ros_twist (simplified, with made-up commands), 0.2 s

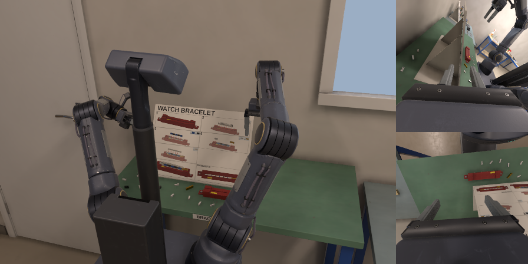R 365 -255 282, 0 0 -100, 0 100 0, 110. L 503 260 175, -17 -94 -30, -87 0 49, 39. Base. Camera -766 -379 887, 84 27 -47, 29 -96 -3

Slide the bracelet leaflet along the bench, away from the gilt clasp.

right_twist: {linear: {x: 0.000, y: 0.000, z: 0.000}, angular: {x: 0.00, y: 0.00, z: 0.00}}
right_gripper: {position: 0.110}
left_twist: {linear: {x: 0.018, y: -0.006, z: -0.004}, angular: {x: -0.03, y: 0.03, z: 0.03}}
left_gripper: {position: 0.039}
cmd_vel: {linear: {x: 0.000, y: 0.000}, angular: {z: 0.00}}
